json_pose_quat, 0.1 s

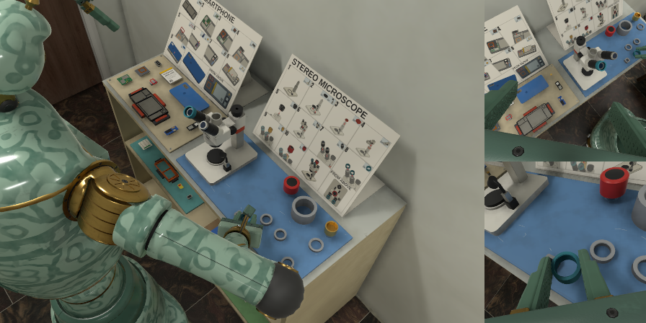R 376 -286 63, 74 35 -57, 43 -90 0, 32. L 453 175 496, 40 -46 -80, -85 -50 -14, 110. Base. Camera -123 -657 1139, 48 37 -80, 61 -79 0
{"right": {"position": [0.376, -0.286, 0.063], "rotation": [0.102, -0.865, -0.195, -0.450], "gripper": 0.032}, "left": {"position": [0.453, 0.175, 0.496], "rotation": [0.098, 0.812, -0.488, 0.305], "gripper": 0.110}, "base": [0.000, 0.000, 0.000]}

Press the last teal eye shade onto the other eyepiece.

{"right": {"position": [0.390, -0.277, 0.094], "rotation": [0.095, -0.859, -0.199, -0.462], "gripper": 0.022}}
